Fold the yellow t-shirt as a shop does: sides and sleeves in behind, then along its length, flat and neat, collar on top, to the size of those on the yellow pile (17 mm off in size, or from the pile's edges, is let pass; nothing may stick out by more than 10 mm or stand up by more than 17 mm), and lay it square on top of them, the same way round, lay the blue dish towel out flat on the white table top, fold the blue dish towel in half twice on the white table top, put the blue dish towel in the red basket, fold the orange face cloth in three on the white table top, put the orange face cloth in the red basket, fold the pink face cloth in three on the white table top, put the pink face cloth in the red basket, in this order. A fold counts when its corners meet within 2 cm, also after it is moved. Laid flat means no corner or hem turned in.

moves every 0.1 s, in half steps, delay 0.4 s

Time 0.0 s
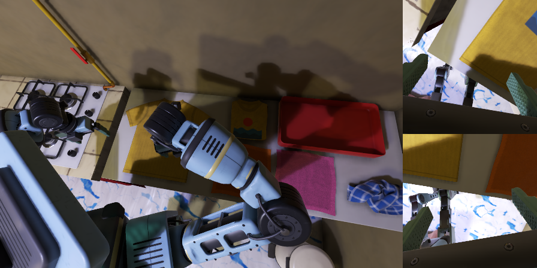C569 R472645290500600500597500524110e532610245 L376664310500600500597500523110e313621268

hold
B500500495
B500500483
B500500467
B500500452
B500500440
B500500433
B500500431
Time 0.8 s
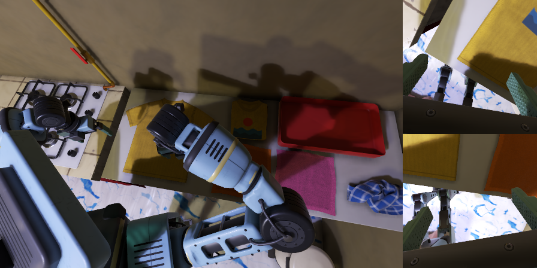C569 R474645289500600500598500522110e534610243 L378664311500600500598500521110e314621269

B500500434
B500500441
B500500452
B500500467
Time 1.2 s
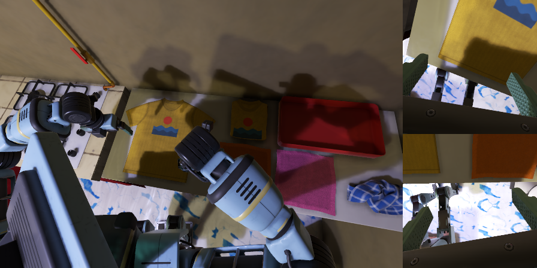C569 R490645275500600500600500505110e541610220 L399664313500600500600500504110e329621283

B500500484
hold
hold
hold
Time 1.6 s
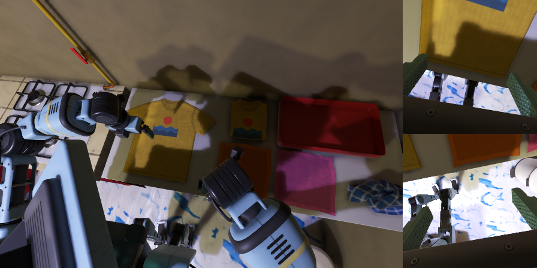C569 R505645257500600501599500486110e544610195 L423664312500600500599500485110e347621295

hold
hold
hold
R496500500501500503500
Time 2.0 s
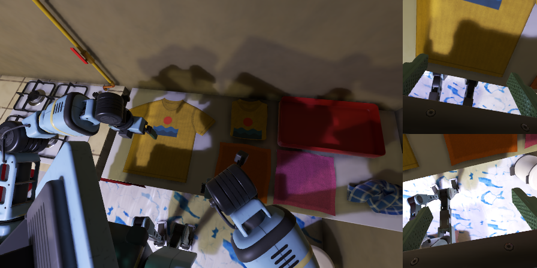C569 R506645256500600500599500484110e544610191 L425664312500600500599500483110e350621296

R489502500501502507500
R485504500501502512500e501504494
R478504499501502518500e501504492
R471502500503504523500e502508490
R466502502504506526500e505512489
R460500502504508530500e504514486
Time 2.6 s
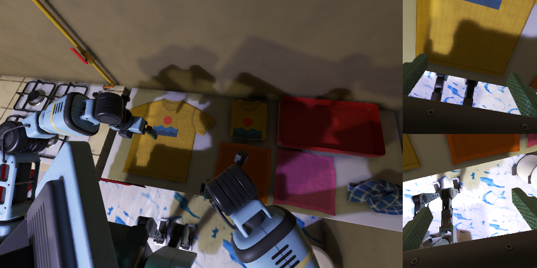C569 R505645256497600501599503484110e544610191 L425664311500600500599500483110e350621296

R453494503503508537500e504516486
R447490505503510541500e506520487
R447482507502512545500e507520485
R443474509502514549500e507522485
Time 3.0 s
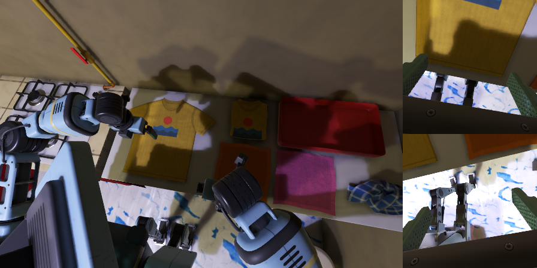C569 R499646256482598503596518481110e545612189 L425664311500600500599500483110e350621296

R441464513501516555500e508528486
R442454516500518559500e509532491
R447444520498522563500e508534486
R454434525495524566500e509536491
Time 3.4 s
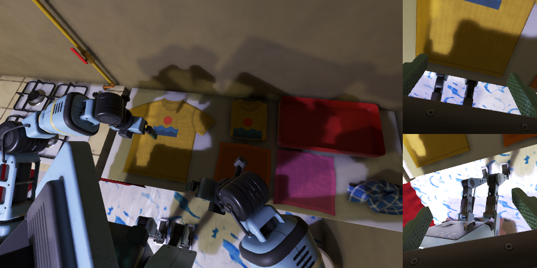C569 R488644257454589507585546475110e546615186 L425664311500600500599500483110e350621296

R463424529492524567500e509536495
R475420535488526569500e509538495
R488416541485528572500e508542501
R503416547480528574500e507538503
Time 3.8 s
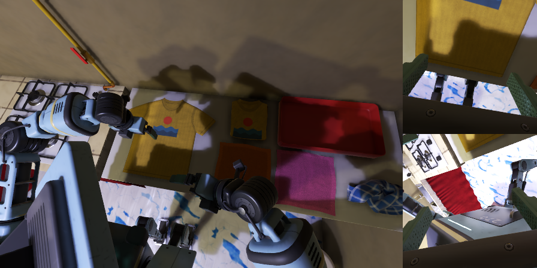C569 R476634260423562516554577465110e548621183 L425664311500600500599500483110e350621296

R517424556473528574500e507536510
R530434564469528574500e508538512
R540448571463526573500e507532514
R545468575455526572500e506530520
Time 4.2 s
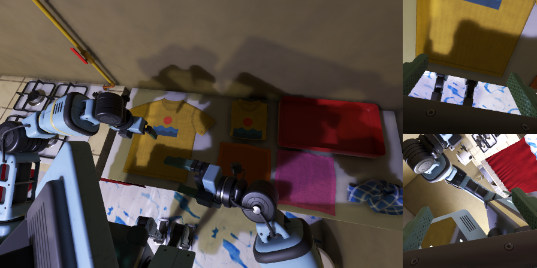C569 R471617267406518530502588452110e549629182 L425664311500600500599500483110e350621296

R547492580447524568500
R542514582443520562500
R535538584437518557500e505526533
R522562578430516554500e503520537
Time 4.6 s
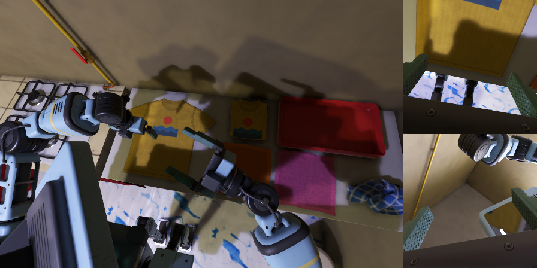C569 R477602280416477550448561440110e551637185 L425664311500600500599500483110e350621296

R506586569426512548500e501510536 Le501500498
R489604559419508543500e503510543
R472618547413504542500e499506550
R457624531410504543500e497506556
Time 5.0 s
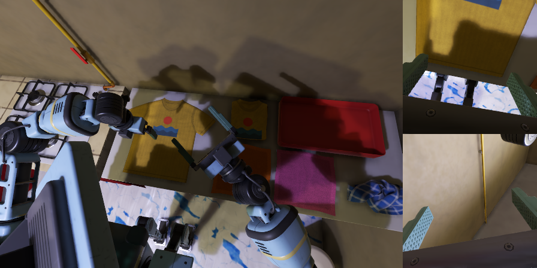C569 R486605298440469573423501437110e552643191 L425664311500600500599500483110e350621296

R448618518410506543500e494504563
R445610506411508541500e489502568
R445598495418512535500e489502563
R449588486423516529500e485498563
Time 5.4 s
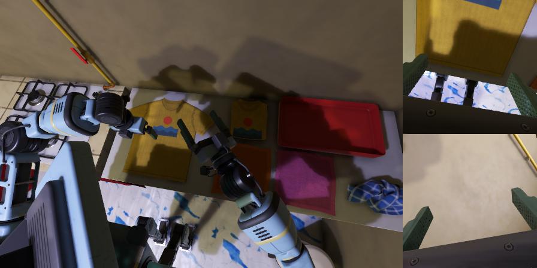C569 R484627311451499587429442459110e552646200 L425664311500600500599500483110e350621296

R453582479427520522500e483492562
R458574472431522517500e483492556
R465568466436524511500e483494552
R471562463440524506500e479494552
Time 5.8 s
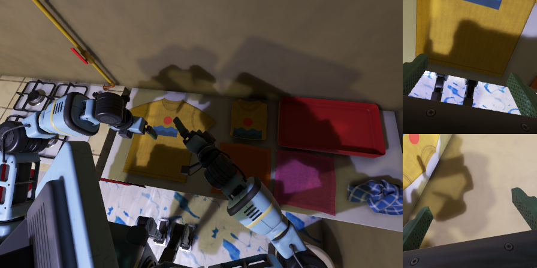C569 R473650313450538578452413511110e550646214 L425664311500600500599500483110e350621296

R475556458443526500500e477490551
R480550456447526496500e476490548
R487542457453526492500e479486541
R491538456457526489500
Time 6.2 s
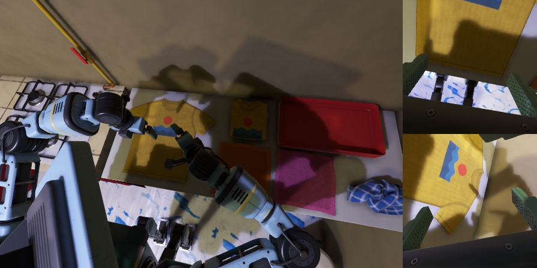C569 R464667307454567558470426561110e546645226 L425664311500600500599500483110e350621296

R495530458462526487500
R500524461467524485500
R504520462471522482500
R506516468475520482500
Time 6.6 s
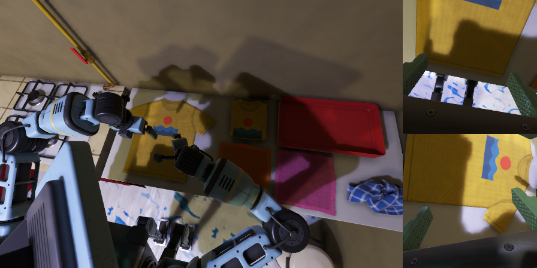C569 R459677299463585538482453586110e542643236 L425664311500600500599500483110e350621296

R506512472479518484500
R507510475483518484500
R508506477485516484500
R507504479489512486500
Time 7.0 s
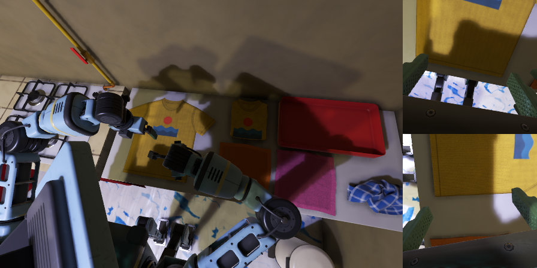C569 R459683289479596517498482598110e537641243 L425664311500600500599500483110e350621296

R505502485492510490500
R503502488493508492500
R503502493494504493500
R502500495497502497500
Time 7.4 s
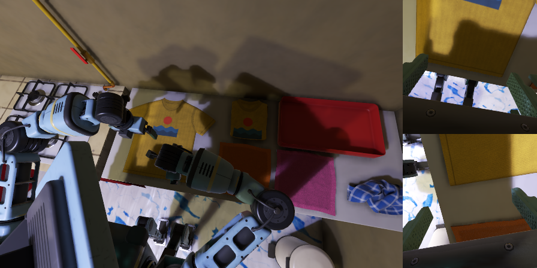C569 R460686283492600506510495599110e534639248 L425664311500600500599500483110e350621296

hold
hold
hold
R499504502500500500460 L493506497500508500460
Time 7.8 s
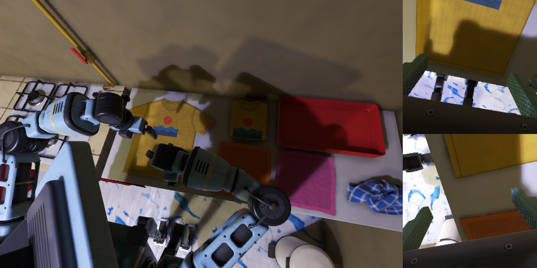C569 R461686281499600500516500599110e532638250 L425664311500600500599500483110e350621296

R499508502500500500460 L484512493500516500460
R497512501500500500460 L474518490500524500460
R496514498500500500460 L468520488500530500460
R496516498501500498463 L465522486500532500462
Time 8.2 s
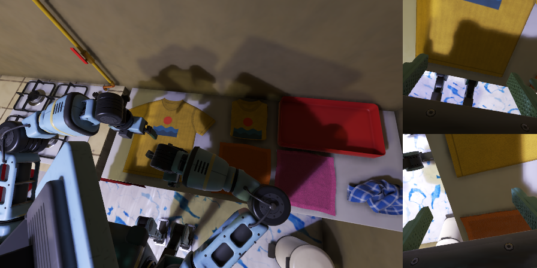C569 R461686280500600500516500599109e532638250 L425664311500600500599500483110e350621296

R497516501 L465524484500532500500
R497514503500500500500 L467524485500534500500
R497514501 L466524487499534502500
R496516500 L465524486499532502500
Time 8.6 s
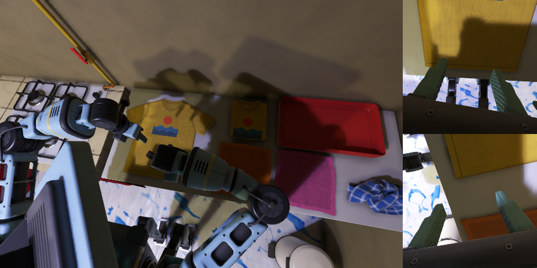C569 R461688280500600500516500599070e531639250 L420668309500600500594500467060e344624297

R496516500 L465522486500532500500e466510498
R496516500 L467522485498532499500
R497514501 L467524485498532499500
R497516501 L467526485500532500500
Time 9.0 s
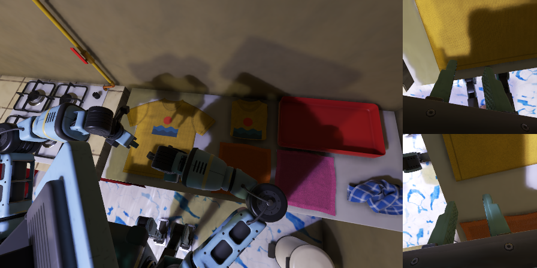C569 R460691281500600500516500599036e531640251 L412673306500600500583500445036e336628298

R497516501e499502502 L465524486500534500500
R496516500e499500502 L466526487500534500500
R496516500 L466526487500532500500
R497518501 L467528485499532502500
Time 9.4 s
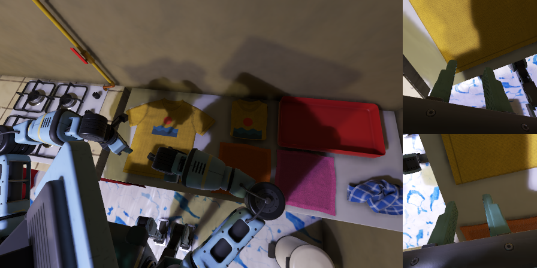C569 R459695281500600500516500599036e530642252 L404679303500600500565500424036e328631297

R497518501 L467530485499532502500
R497518501 L469530486500532500500
R496520500 L469534486500532500500
R496522500 L469538486500532500500
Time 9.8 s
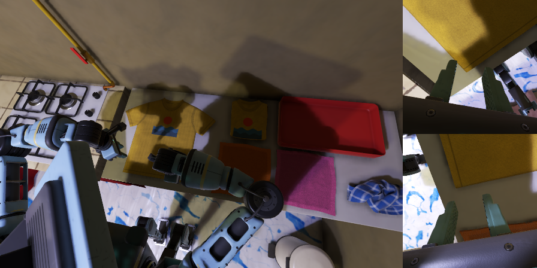C569 R459698281500600500516500599036e530643252 L398683301501600500547500412036e321635296

R496524500 L471544487500534500500
R496528500 L473552488500534500500
R496532500 L476560489500532500500e478526490
R496538500 L483572490500528500500e482530492
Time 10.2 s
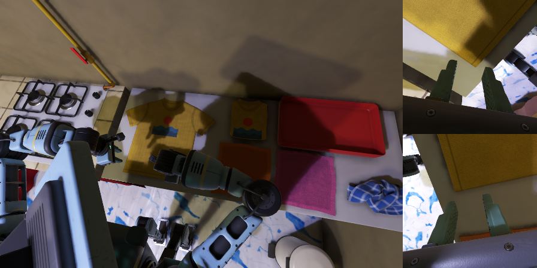C569 R458703281500600500516500599036e529645253 L390691297500600500522500402036e314639294

R496540500 L489578491500526500500e492536494
R496532500 L493564492500520500500
R497522501 L495546496500514500500
R498512499 L496524498
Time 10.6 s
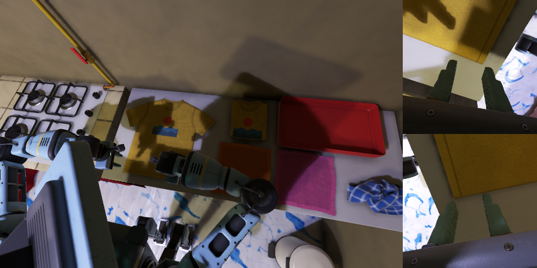C569 R457710281500600500516500599036e528649254 L384703295500600500497500400036e308645292

hold
hold
hold
R503522497 L502522496
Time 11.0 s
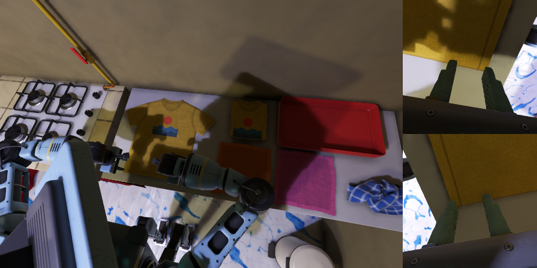C569 R456716281500600500516500599036e527652254 L383716293500600500484500401036e307652291

R507542494 L502542495
R505534494 L500534496
hold
R500500500 L500500500
R500500500
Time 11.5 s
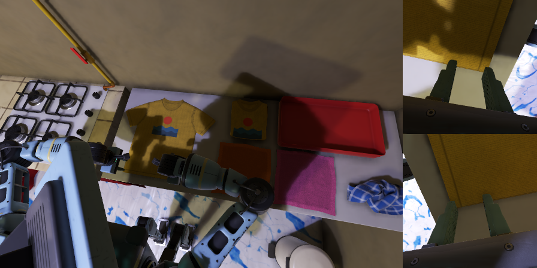C569 R456716281500600500516500599036e527654254 L383716293500600500484500401036e306653291

hold
R500504500 L500502500
L500504500
R500506500 L500506500
R500506500 L500506500
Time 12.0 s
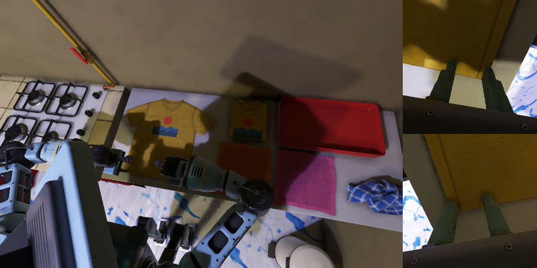C569 R457722280500600500516500599036e528656253 L383722292500600500484500401036e307656290

R500506500 L500506500
R500504500 L500506500
R500506500 L500506500
R500506500 L500506500
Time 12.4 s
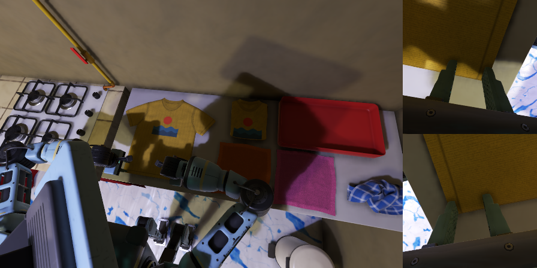C569 R457723280500600500516500599036e528656253 L383723293500600500484500401036e307656290

R500506500 L500506500
R500506500 L500506500
R500506500 L500506500
R500506500 L500506500
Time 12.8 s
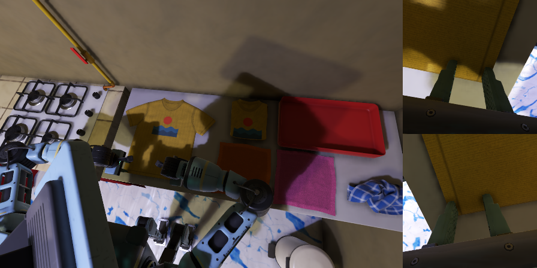C569 R457724280500600500516500599036e528657253 L383724293500600500484500401036e307657290

hold
hold
R500506500500500500497 L500506500500500500497
L500506500500500500508
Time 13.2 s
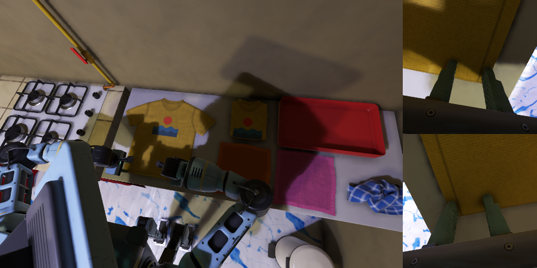C569 R457725280500600500516500599036e528658253 L383725293500600500484500401036e307657290

R500504500500500500497 L500506500500500500497
hold
R501506503500500500497 L498504499500500500497
hold
R502504501500500500497 L500506500500500500497
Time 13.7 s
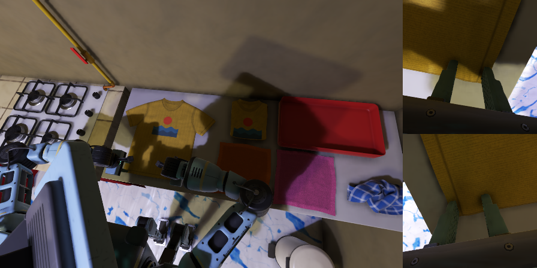C569 R457725280500600500516500599033e528658253 L383725292500600500484500401034e307657290

hold
R500506500501500498497 L499506502500500500497
hold
R500506500500500500497 L500504500500500500497
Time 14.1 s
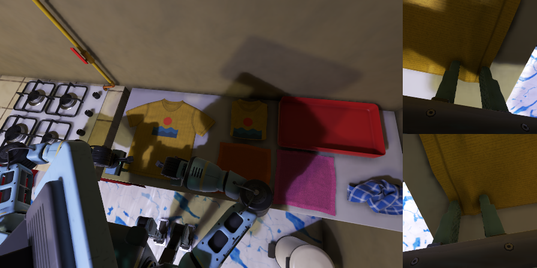C569 R457725280500600500516500599025e528658253 L383725292500600500484500401025e307657290

hold
R502504501500500500497 L500506500502500501497
hold
R502506501500500500497 L499506502499500502497
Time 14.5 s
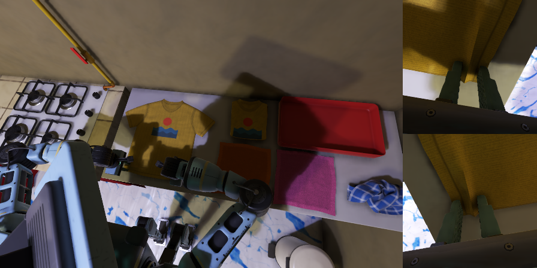C569 R457725280501600500516500599019e527658253 L383725292501600500484500401020e307657290

hold
R502506501500500500497 L499506502500500500497
hold
R500506500501500498497 L498504499500500500497
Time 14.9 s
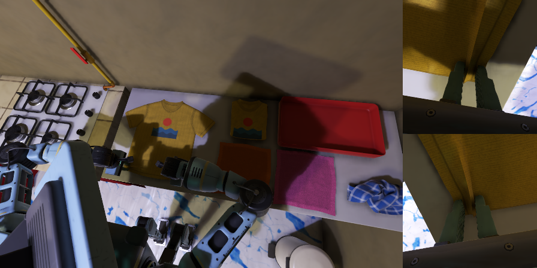C569 R457725280500600500516500599014e528658253 L383725292500600500484500401015e307657290

hold
R502506501500500500497 L499506502500500500497
hold
hold
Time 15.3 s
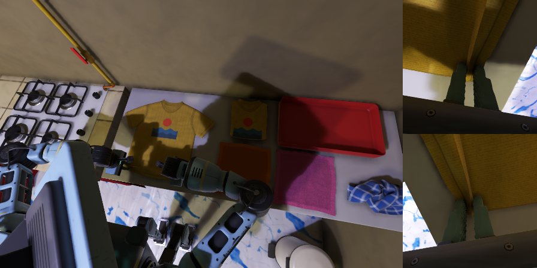C569 R457725280500600500516500599008e528658253 L383725292500600500484500401009e307657290

hold
L498506499
R500506500500502500508
hold
R500506500500500500508
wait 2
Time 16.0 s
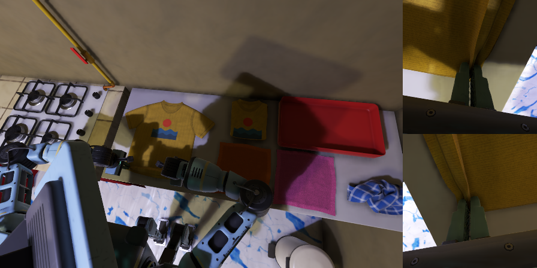C569 R457725280500600500516500599004e528658253 L383725292500600500483500401004e307657290

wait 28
R502490501498500499504 L500492500499498502497
R502474501 L500478500
R502456501501500498504 L504458502
R504444502 L503444503500500500504
R504438502 L503438503
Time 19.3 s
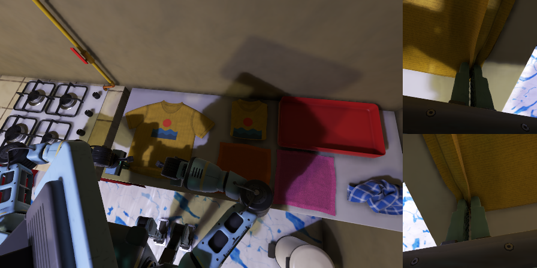C569 R457725280500600500516500599005e528658253 L383725292501600500483500401004e307657290

R503438503 L505436504
R502438505 L505436504
R502438505 L503438503
R503438503e502462501 L501438503e504462502
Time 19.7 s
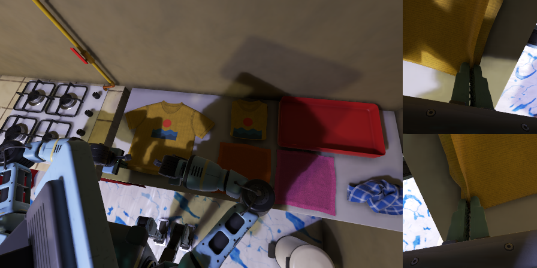C569 R457716281501600500516500599004e528654253 L383717293500600500484500401004e307654291

R503438503 L500438504502500501500
R502438505 L502438505
R502438505 L502438505
R500440504 L502440505
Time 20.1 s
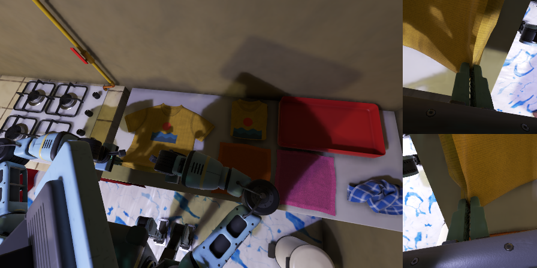C569 R458703282501600500516500599004e529647253 L384703294500600500484500401004e307647291

R500440504 L500438504
R500438504503500499500 L501438503
R501438503e496464500 L501438503e505464498
R500438500e495462498 L501438503502500501500e504462495
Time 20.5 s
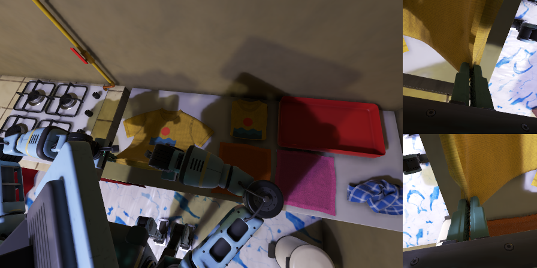C569 R458689282500600500516500599004e529640253 L384689294500600501484501401004e308639292

R500438500 L500438500e504464495
R500438500 L499438497e502466495
R498438499 L501438498
R499438497e494462495 L499438497
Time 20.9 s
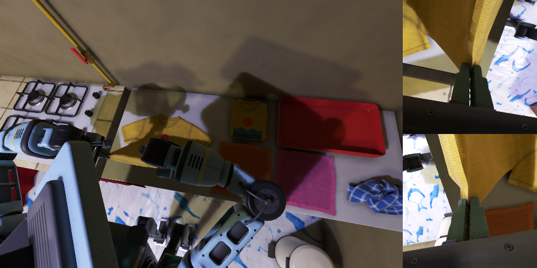C569 R458676283501600501516499599004e528633253 L385676295500600501484501401004e309633291

R501440494501502498500e493446486 L500438496503500499500e505456489
R499438493503502499500e494448484 L499438493e499448482
R498438490e492460490 L498438490e503454484
R500438491e490468493 L498438490e506464487
